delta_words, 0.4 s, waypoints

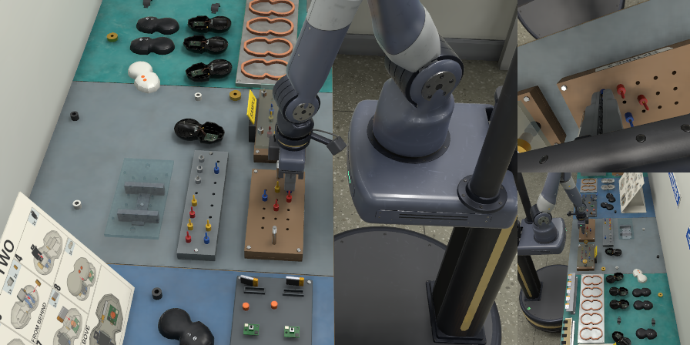R 66 1051 928, -1 100 0, -7 0 -100, 3. Base. Camera 1902, 0 74 67, 100 0 0

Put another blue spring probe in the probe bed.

R down 3 open 10 B500500500
